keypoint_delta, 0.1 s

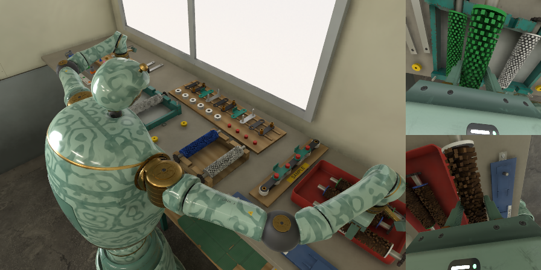R 433 758 443, -1 100 0, -71 -1 -71, 47. L -418 753 1331, 0 100 0, 68 0 -73, 47. Base. Camera 888, -1 66 75, 100 2 0

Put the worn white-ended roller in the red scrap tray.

R498498501489499488513499511 L498500501490499512513499487 B500485500
